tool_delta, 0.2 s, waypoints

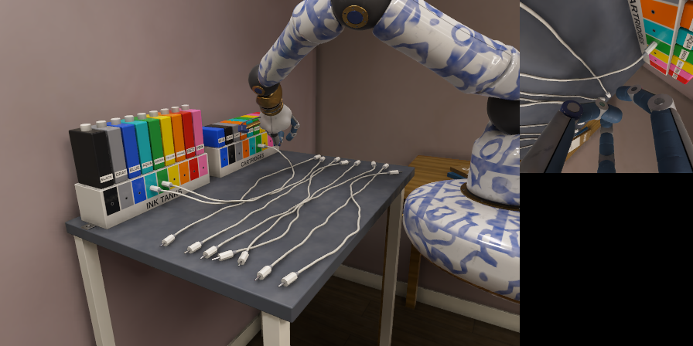R 53 251 1072, 18 73 66, 19 -68 71, 22, tips 0 12 126, 19 12 147, -19 12 147. Base. Camera 352, -1 31 95, 100 4 0

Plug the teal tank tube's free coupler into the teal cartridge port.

R478532531497486515501t500500501i500500500m500500500 B500500500
